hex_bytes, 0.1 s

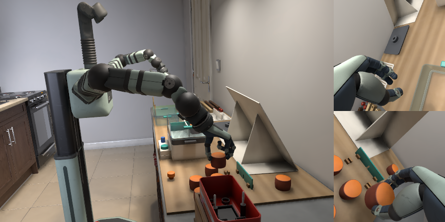R 142 327 730, 0 100 0, 98 0 19, 41, tips 13 12 105, 20 66 105, 5 65 105, -9 35 47. L 13 244 1592, 0 100 0, -91 0 41, 16, tips 13 -25 104, 20 -54 105, 5 -53 105, -8 -34 55. Base. Camera 462, -1 23 97, 100 6 0

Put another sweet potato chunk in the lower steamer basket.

9147F37947FB7F7737AD5800800800800800800800800800800800800800800800800800800CBE800800800800800800800800800800800800800800800
